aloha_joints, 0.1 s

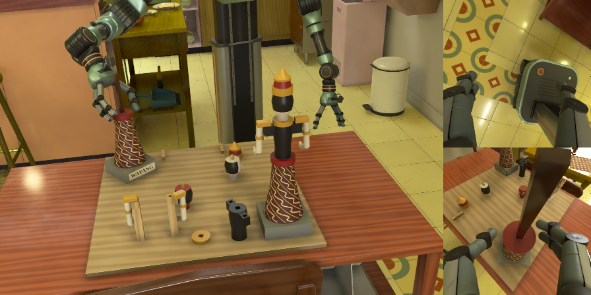R joints 23 57 59 89 -65 24, 597 -591 1026, 66 31 -69, 51 -85 11, 67, tips 0 -42 145, 12 39 147, -12 45 147. L joints -40 17 72 56 -20 62, 106 338 579, 29 -13 -95, 16 -97 19, 126, tips 0 75 145, 12 -74 147, -12 -74 147. Torso joints 785. Base. Camera 1926 -716 1571, -85 26 -46, 32 95 -6
[-0.700, 0.300, 1.251, 0.986, -0.352, 1.088, 1.00, 0.000, 0.075, 0.145, 0.012, -0.074, 0.147, -0.012, -0.074, 0.147, 0.395, 0.990, 1.036, 1.547, -1.141, 0.416, 0.53, 0.000, -0.042, 0.145, 0.012, 0.039, 0.147, -0.012, 0.045, 0.147, 0.785, 0.000, 0.000, 0.000]

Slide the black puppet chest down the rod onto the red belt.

[-0.700, 0.300, 1.250, 0.986, -0.352, 1.088, 1.00, 0.000, 0.075, 0.145, 0.012, -0.074, 0.147, -0.012, -0.074, 0.147, 0.380, 1.004, 1.047, 1.563, -1.137, 0.420, 0.54, 0.000, -0.043, 0.145, 0.012, 0.042, 0.147, -0.012, 0.042, 0.147, 0.785, 0.000, 0.000, 0.000]
